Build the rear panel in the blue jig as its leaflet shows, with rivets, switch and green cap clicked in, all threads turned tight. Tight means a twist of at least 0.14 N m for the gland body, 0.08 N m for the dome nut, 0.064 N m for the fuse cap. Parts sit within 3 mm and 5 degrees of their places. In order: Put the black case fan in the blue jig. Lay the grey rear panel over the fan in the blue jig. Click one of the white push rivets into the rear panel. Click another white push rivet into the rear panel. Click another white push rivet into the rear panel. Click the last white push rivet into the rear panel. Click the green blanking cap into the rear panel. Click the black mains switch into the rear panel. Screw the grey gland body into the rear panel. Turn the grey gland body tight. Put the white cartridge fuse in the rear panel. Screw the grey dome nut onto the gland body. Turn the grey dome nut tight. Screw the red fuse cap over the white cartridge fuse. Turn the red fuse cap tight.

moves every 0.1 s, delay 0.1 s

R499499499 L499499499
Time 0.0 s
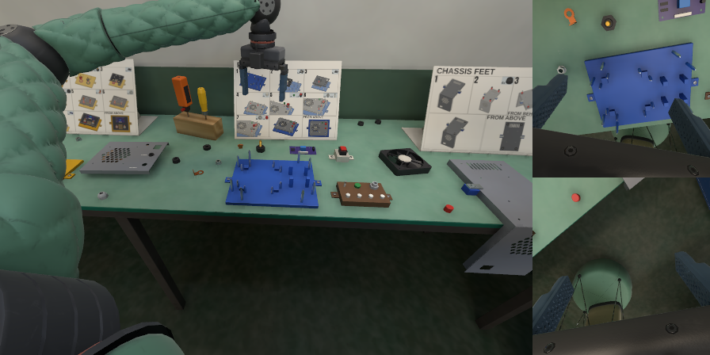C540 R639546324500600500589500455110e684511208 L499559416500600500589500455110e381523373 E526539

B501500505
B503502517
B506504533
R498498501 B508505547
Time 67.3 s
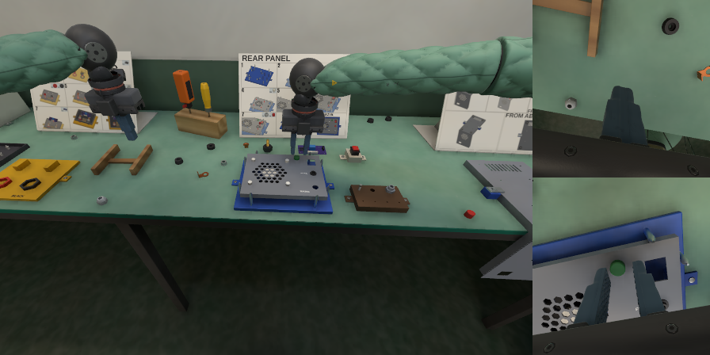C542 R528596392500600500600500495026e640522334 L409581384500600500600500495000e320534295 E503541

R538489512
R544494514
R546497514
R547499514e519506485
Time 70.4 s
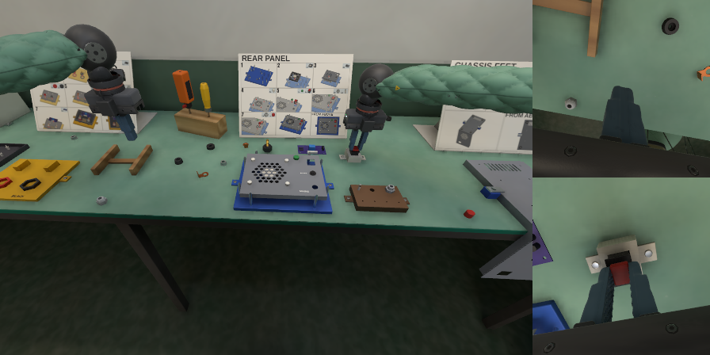C542 R576606408500600500600500494018e662531316 L409581384500600500600500495000e320534295 E503541

R501489499
R501485499
R500482499
R496478497
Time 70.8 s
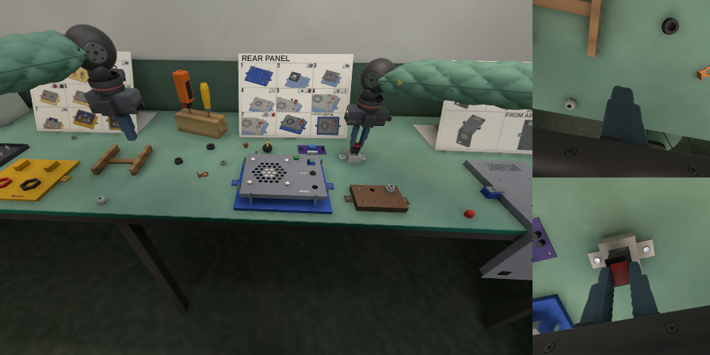C542 R576601408500600500600500494018e662530316 L409581384500600500600500495000e320534295 E503541

R490475493
R480473488
R470474483e487485510
R462482478
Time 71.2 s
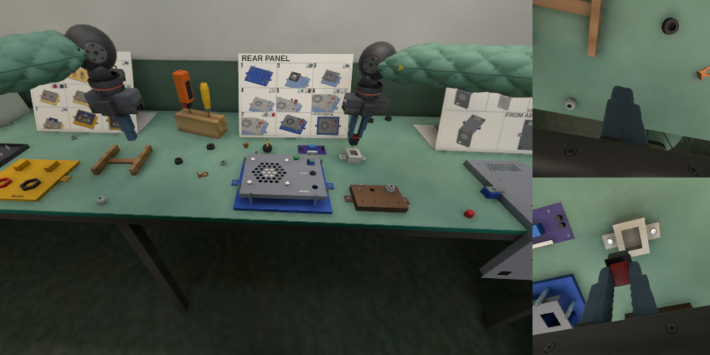C542 R568590403500600500600500494018e660524317 L409581384500600500600500495000e320534295 E503541

R458491476
R455497475
R455499475e480497519
R457503475e479496519
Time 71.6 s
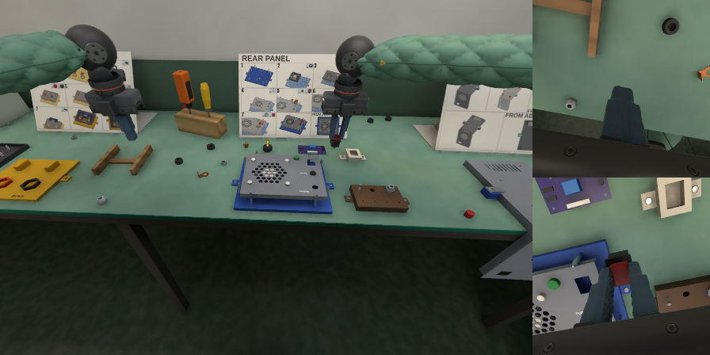C542 R551588395500600500600500494018e655522321 L409581385500600500600500495000e320534295 E503541

R462507478e479499519
R473512484
R485515491
R495510495
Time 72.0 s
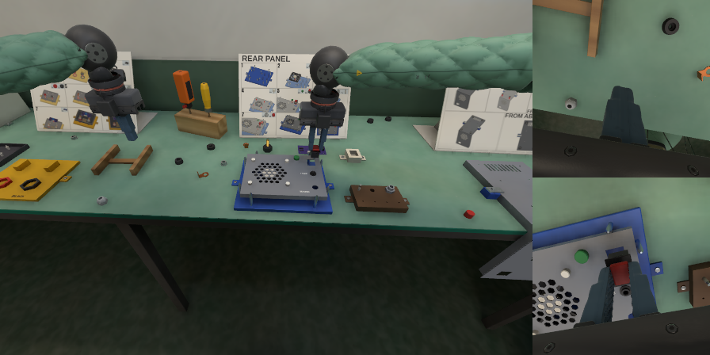C542 R537592387500600500600500494018e648520328 L409581384500600500600500495000e320534295 E503541

hold
hold
R500499499
hold
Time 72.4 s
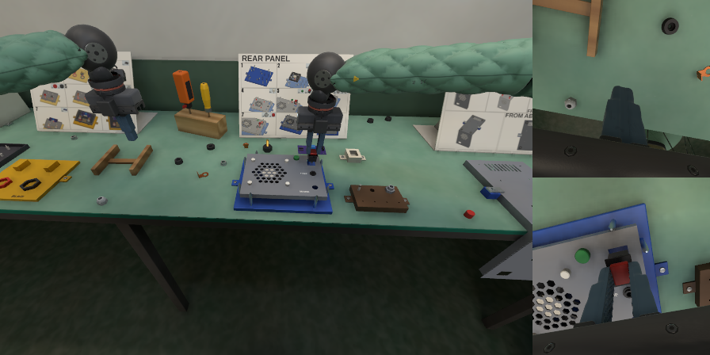C542 R536594386500600500600500494018e647522328 L409581384500600500600500495000e320534295 E503541

hold
R501504499
R501510499
R500511499
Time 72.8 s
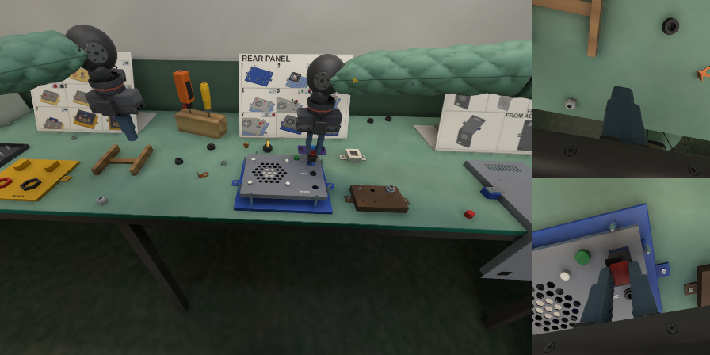C542 R536596386500600500600500494018e647522329 L409581384500600500600500495000e320534295 E503541

R500507499
R501504499
hold
hold
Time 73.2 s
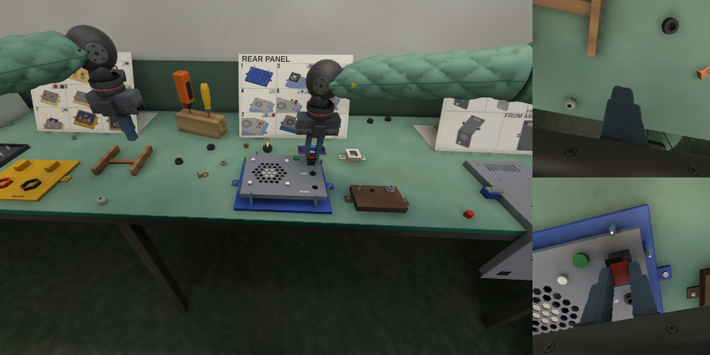C542 R536598387500600500600500494018e647524330 L409581385500600500600500495000e320534295 E503541

hold
R500502498
R500500498
R501499498
hold
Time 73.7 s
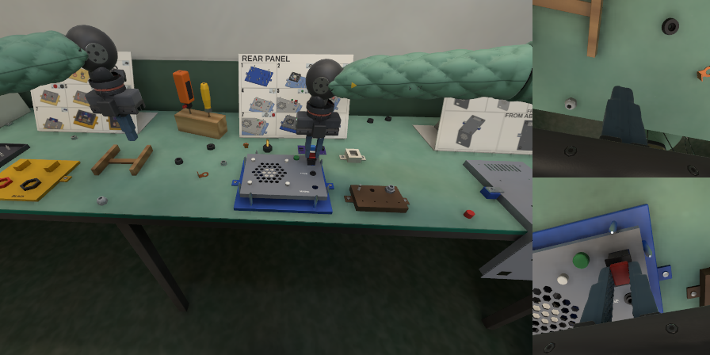C542 R535597386500600500600500494018e647524329 L409581385500600500600500495000e320534295 E503541

R502499499
hold
R501500500
R500499500
R499499500
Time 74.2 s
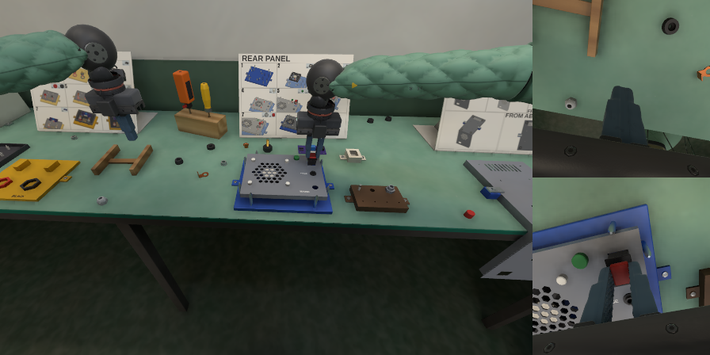C542 R536598386500600500600500494018e647524329 L409581384500600500600500495000e320534295 E503541

R499499499
R500501499
R501503499
hold
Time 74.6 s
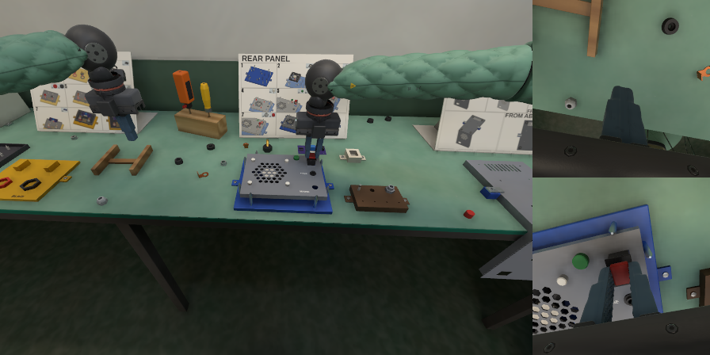C542 R535598387500600500600500494018e647524330 L409581384500600500600500495000e320534295 E503541

hold
hold
R501504499e497501503
R501509499
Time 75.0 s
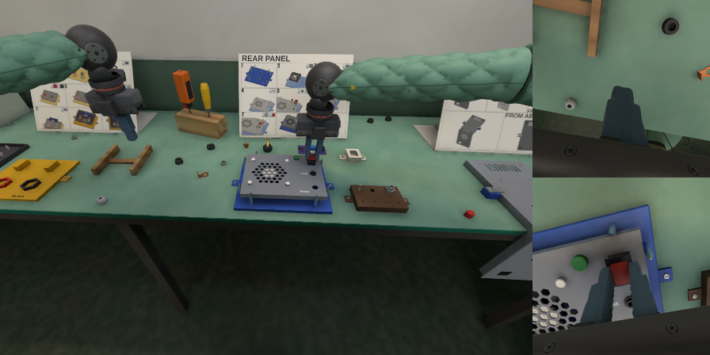C542 R536599386500600499600500494018e647524329 L409581384500600500600500495000e320534295 E503541

R500511499
R500512499
R500512499
R501517499
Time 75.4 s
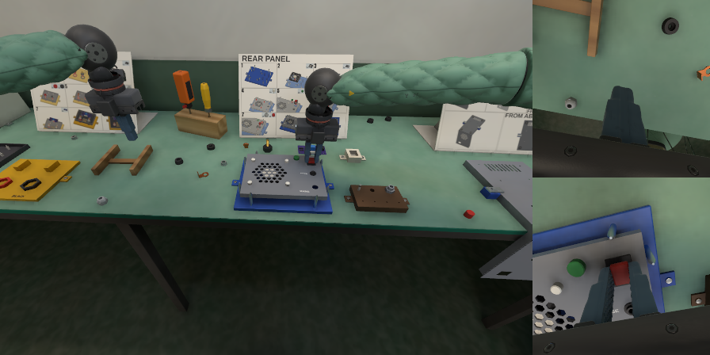C542 R536602387500600500600500494018e647525331 L409581385500600500600500495000e320534295 E503541

R501518499
hold
hold
hold
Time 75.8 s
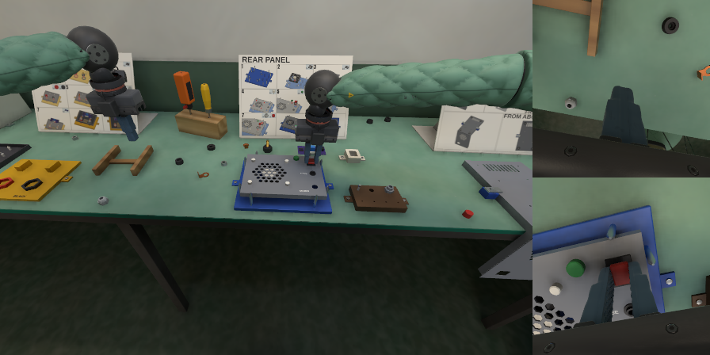C541 R536603388500600500600500494018e647526331 L409581385500600500600500495000e320534296 E503541

R500508499
R500501499500499500510
R500500499500499500508
hold
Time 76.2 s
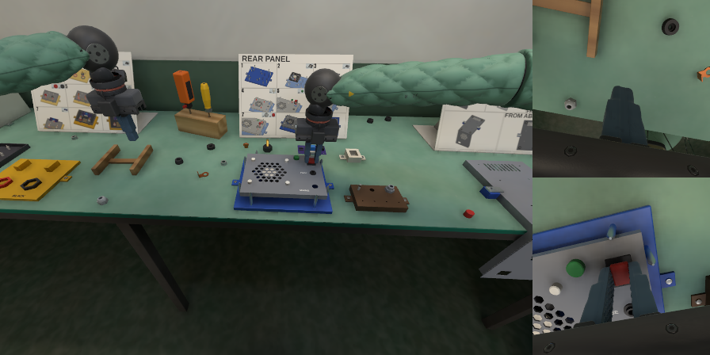C542 R536602387500600500600500494019e647526330 L409581385500600500600500495000e320534296 E503541

hold
R500498499
R500493499
R502486498
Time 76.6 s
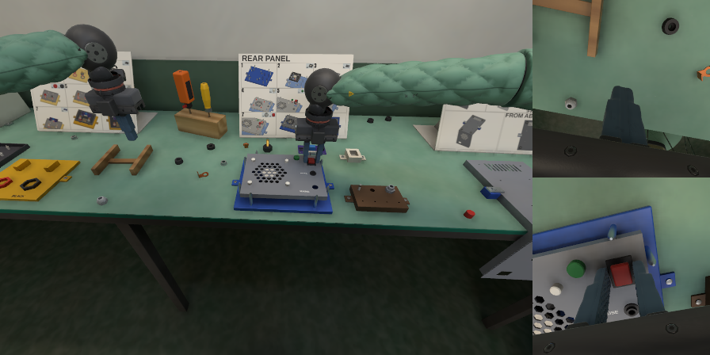C542 R535602387500600499600500495026e647526330 L409581385500600500600500495000e320534295 E503541

R510480494e506492493
R520478490501500500508
R535484484
R546491480
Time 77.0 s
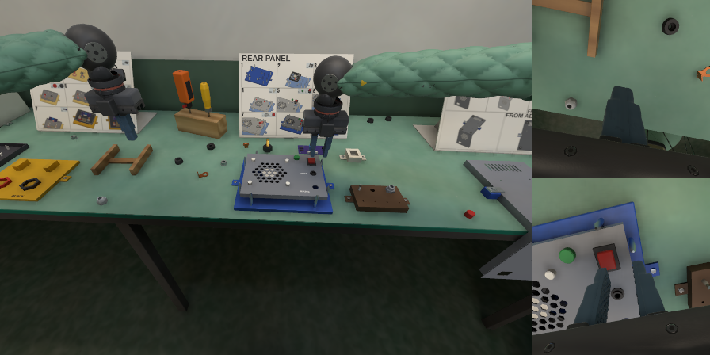C542 R544594383500600501600500495034e654522322 L409581384500600500600500495000e320534295 E503541

R551496478e536508464
R552498477499500500500e535507461
R552499476e535510458
R552499476e534513456
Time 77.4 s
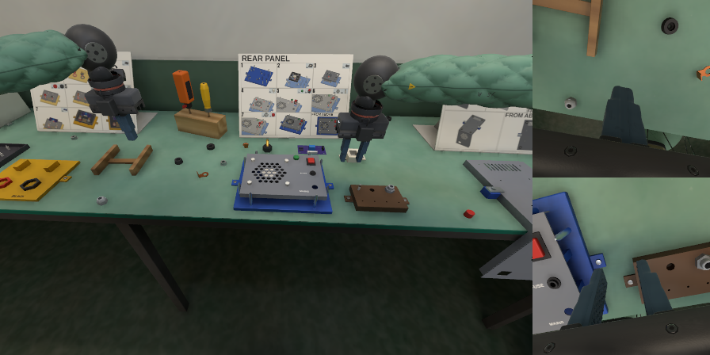C542 R563593374500600500600500495034e667524309 L409581385500600500600500495000e320534295 E503541

R552501477e531514456
R549504478e527515458
R537514483e519515469
R522523490e510515485
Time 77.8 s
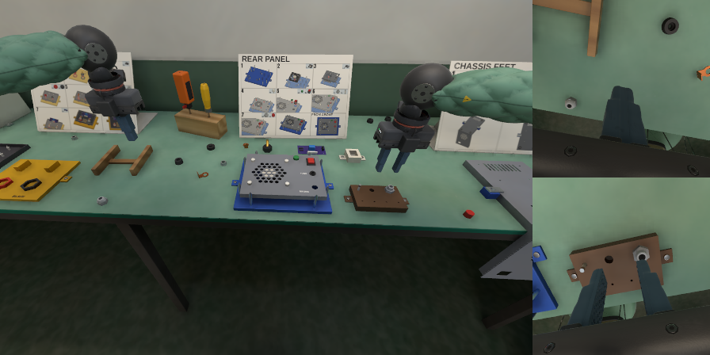C542 R584595365500600500600500495034e681530288 L409581385500600500600500495000e320534295 E503541

R511527495e504512496
R505526498e501509502
R502521498e499508505
R501517499e499505505
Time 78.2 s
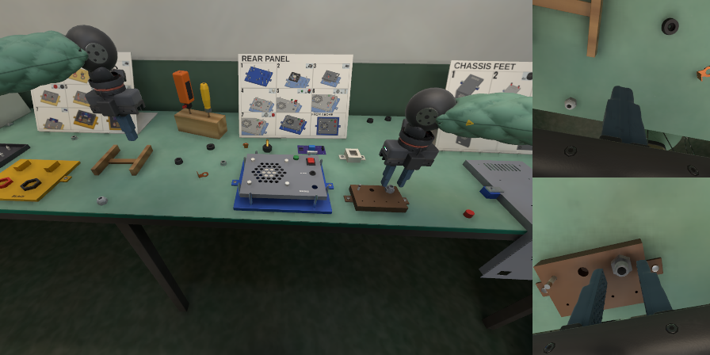C542 R588607363500600500600500495034e684536282 L409581385500600500600500495000e320534295 E503541

R500509499
hold
hold
hold
hold
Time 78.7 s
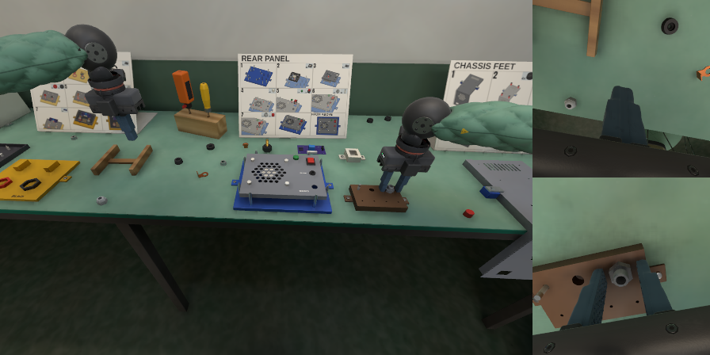C542 R588610363500600500600500495034e684537283 L409581385500600500600500495000e320534295 E503541

hold
R500499499500500500466
hold
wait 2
R501496499
